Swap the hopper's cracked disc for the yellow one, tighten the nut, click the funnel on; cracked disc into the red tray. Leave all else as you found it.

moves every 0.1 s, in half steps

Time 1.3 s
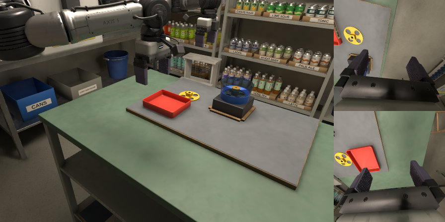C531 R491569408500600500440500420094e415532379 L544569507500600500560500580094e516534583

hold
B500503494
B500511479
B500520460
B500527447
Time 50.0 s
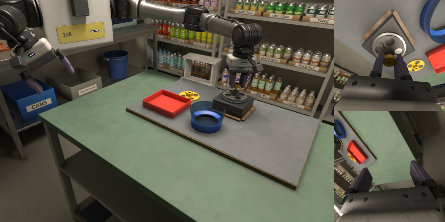C531 R421571401543590510418544463094e321540386 L566589442500600500400500497028e533543517

L481472530500522500500
L465482552500528500500
L453494570500532500500
L446506578500534502500e519502599
L446516576500536502500
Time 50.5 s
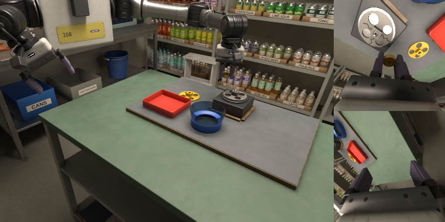C531 R421571401543590510418544463094e321540386 L556585456500600500403500522028e538542535

L455536565500534502500
L465556550500532502500
L479576530502534502500
L490588515500534500500
L496586504500526500500
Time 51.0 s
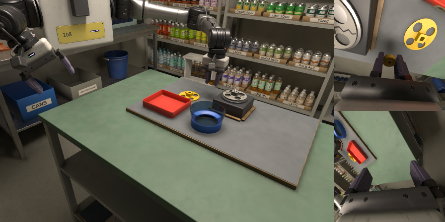C531 R421571401543590510418544463094e321540386 L549601467500600500414500552028e538549548

L498574502500518500500e496524496
L500552500500510500500
L500532500500504498511
L500516500
L500504500
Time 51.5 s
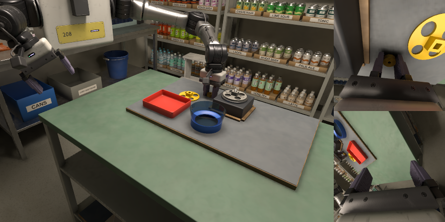C531 R421571401543590510418544463094e321540386 L548613467500600500419500559029e537553547

hold
hold
hold
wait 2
L500476500
L500450500500500500507
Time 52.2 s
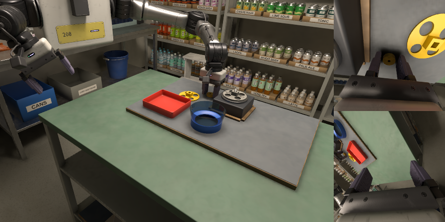C531 R421571401543590510418544463094e321540386 L548610467500600500419500559039e537553547

L502420500500502500500
L504406496500504502500
L512406483500506502500
L521420470500506500500e503464470
L533442452500504500500e500470446
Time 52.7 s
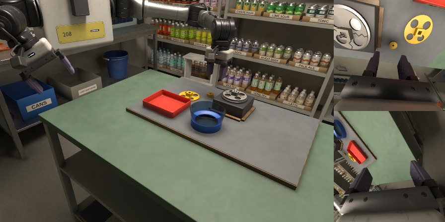C531 R421571401543590510418544463094e321540386 L552588463500600500422500562046e539544545

L545464437500504500500e494482428
L556484421500506500500e488488405
L559498415500506500500
L549510430
L535516450
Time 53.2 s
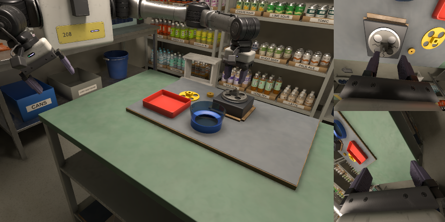C531 R421571400543590510418544463094e321540386 L565586444499600500424499565046e535541521

L519518476
L507514491
L502508500
hold
hold
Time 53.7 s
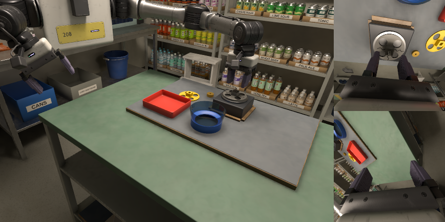C531 R421571401543590510418544463094e321540386 L566588442499600500424499565046e533542516

L500514500500496498490
L498530500500492498500
L498538500500492500500
L500536498
L500530498500498500500
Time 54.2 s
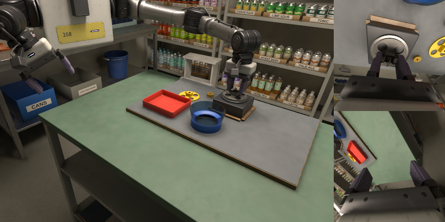C531 R421571401543590510418544463094e321540386 L566596442500600500421500561036e533546516

L500520500
L500512500
L500504500
hold
L500498500500500500478
hold
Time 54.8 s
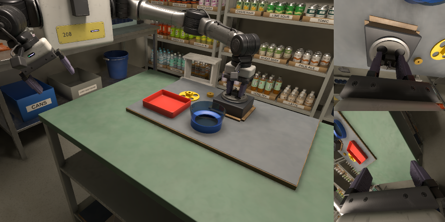C531 R421571401543590510418544463094e321540386 L566598442500600500421500561036e532547516

L500500500
hold
hold
hold
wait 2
L500484500
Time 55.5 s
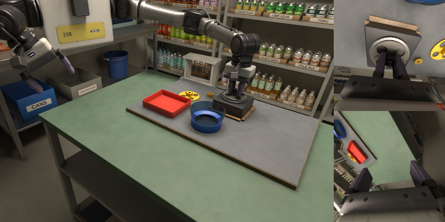C531 R421571401543590510418544463094e321540386 L566597442500600500421500561021e532547516

L500466500
L500454500
L498454500
L484460500e505474511
Re500494500 L464470502500502500500e508480521
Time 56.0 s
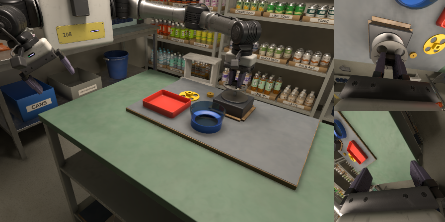C531 R421571401543590510418544463094e321540386 L565587442500600500421500561021e533542517

L438484503500512500500
L414496503500522502500
L398502503500530502500
L394500504500534500500
L394500504500536500500
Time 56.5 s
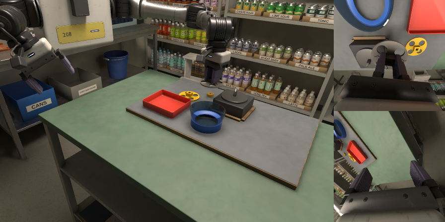C531 R421571401543590510418544463094e320539386 L540585443501600500437501578021e535542524

L392500504500536502500
L392500504500536502500e500498498
L392502502500536502500
L394508502502536502500
L398516501500536500500
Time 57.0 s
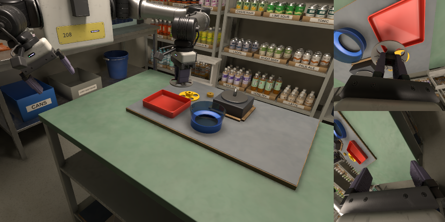C531 R421571401543590510418544463094e321540386 L512586444500600500466500594021e535543523

L416540503500534500500
L440560503500530502500
L468562502500520502500
L490552499500512500500
L500532500
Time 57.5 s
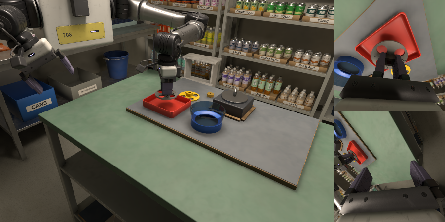C531 R421571401543590510418544463094e321540386 L501599444500600500484500599021e533551519

L502516500
hold
hold
hold
L498514500
L500530500
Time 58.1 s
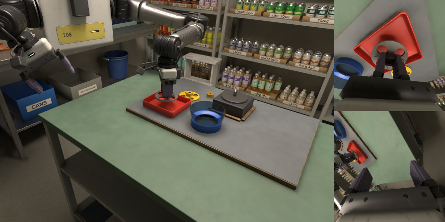C531 R421571401543590510418544463094e320540386 L501602444500600500485500599021e533552519

L500540500
L500538500e496514498
L500530500e498508500
L500522500500500500515
L500512500
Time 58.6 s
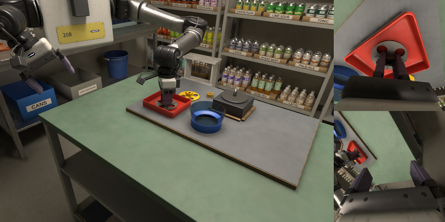C531 R421571401543590510418544463094e320540386 L501610444500600500485500599021e532556519

hold
hold
hold
hold
hold
hold
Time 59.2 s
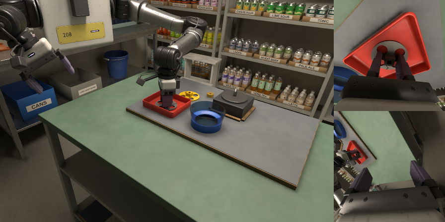C531 R421571401543590510418544463094e320540386 L501611444500600500485500599036e532556519

L500480502
L502460504500504500510
L513450509500516500500
L520458518500530500500
L531472529500536500500
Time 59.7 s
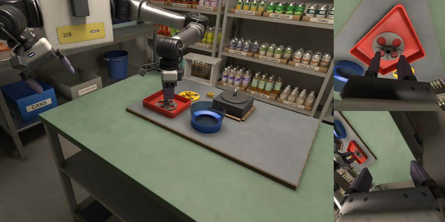C531 R421571400543590510418544463094e320540386 L503602446500600500496500600046e534552522

L538486536500536500500
L542494538500538500500
L542498538500538500500
L543500540500536500500e511484549
L543502540500536500500
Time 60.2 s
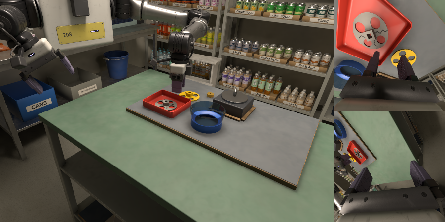C531 R421571401543590510418544463094e320540386 L514600456500600500530500595046e537549534

L543502540500538500500
L542504538500536500500
L538504536500530500500
L534508531500520500500
L520508518500510500500
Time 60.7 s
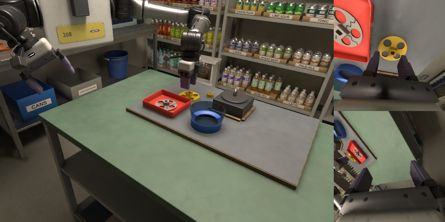C531 R421571401543590510418544463094e320540386 L524601465500600500556501583046e538547546

L509508505
hold
L500502500
hold
hold
L500514500502500500493
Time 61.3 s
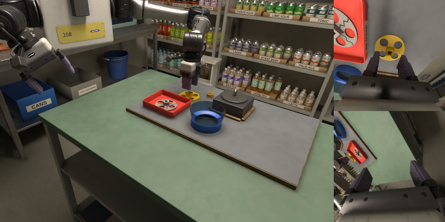C531 R421571401543590510418544463094e320540386 L525603466500600500557500582046e538548547

L500528500
L498536500
L500536502
L500530502
L500520500
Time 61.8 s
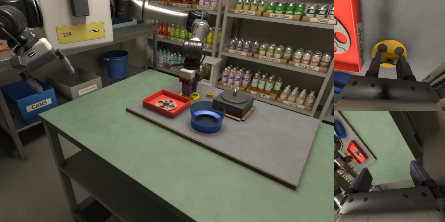C531 R421571401543590510418544463094e320540386 L525611466500600500557500582039e538551546

L500510500
hold
L500500500
L500500500500500500475
hold
hold
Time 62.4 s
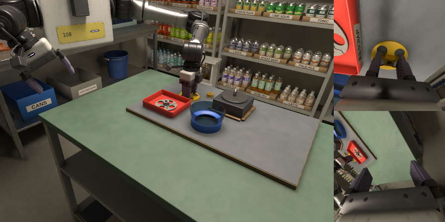C531 R421571401543590510418544463094e320540386 L525612466500600500557500582039e538552546

hold
hold
hold
hold
hold
L500480500500496500500
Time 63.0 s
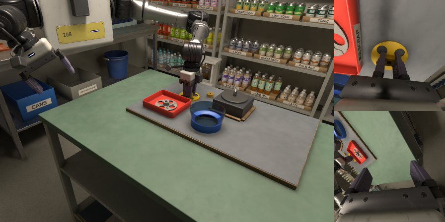C531 R421571401543590510418544463094e320540386 L525612467500600501556500583021e538552546

L500460500500492500500
L502450500500480500500e504474504
L502450498500468500500
L502448498500462500500
L504450498500462500500
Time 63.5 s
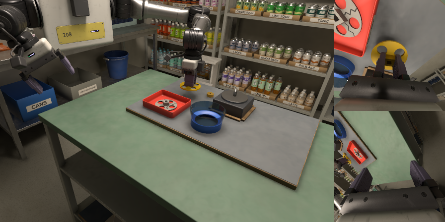C531 R421571401543590510418544463094e320540386 L526599466500600500535500594021e538547547

L510452495500462500500
L515452490500464500500
L521454486500464500500
L526460483500462500500
L532468480500462500500
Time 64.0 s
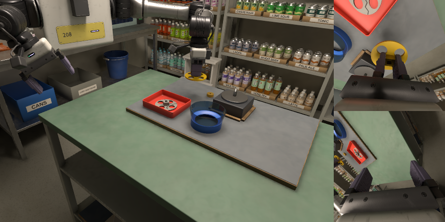C531 R421571401543590510418544463094e320540386 L531587463500600500501500600021e539542545

L536476478500462500500
L540482476500464500500e500484478
L543486473500462498500e498488478
Re500498500 L543492473500462498500e497496476
L541500473500464500500e497498474
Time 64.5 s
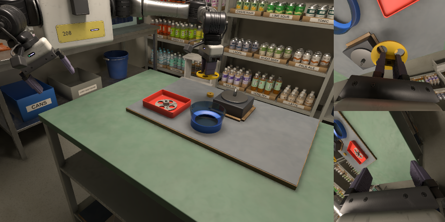C531 R421571400543590510418544463094e320539386 L542584456500600500467500594021e538540539

L543502473500464500500
L545496473500462500500
L543500473500462498500
L543500473500462498500
L543500473500464500500
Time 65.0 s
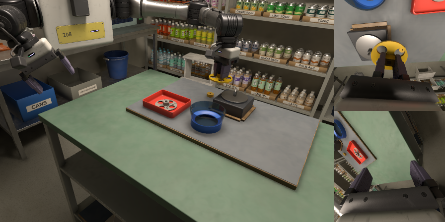C531 R421571401543590510418544463094e320539386 L553583449500600500437500577021e537540530

L543500473498464500500
L543500473498466498500
L543502473500472498500
L540512476500484500500
L534520478
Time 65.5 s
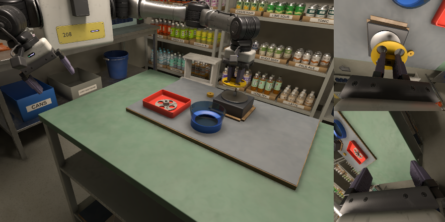C531 R421571401543590510418544463094e320539386 L564585442499600500420500561021e534540519

L521522488500500498500
L506514495
L500508502
L500502502
hold
hold
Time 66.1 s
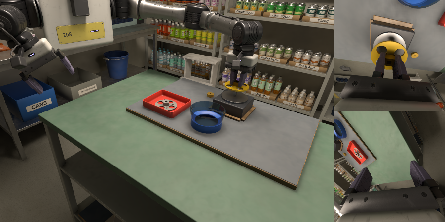C531 R421571401543590510418544463094e320539386 L566588441500600500421501561021e533542516

L500502500
L500504500500502502500
L500508500
L500514500
L500522500
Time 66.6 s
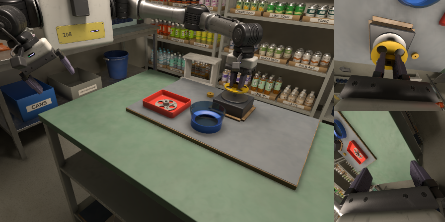C531 R421571401543590510418544463094e320539386 L566590441500600500421500562021e533543516

L500526500
L500528500
L500530500e498508500
L500526500500500498500
L500516500
